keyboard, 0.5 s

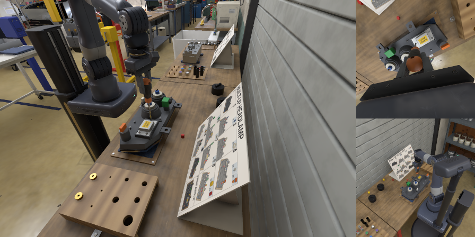R -134 302 568, 0 100 0, -49 0 -87, 32. Base. Camera 1417, -2 63 78, 100 3 0

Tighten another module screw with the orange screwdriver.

> f5 w1 q3 x32
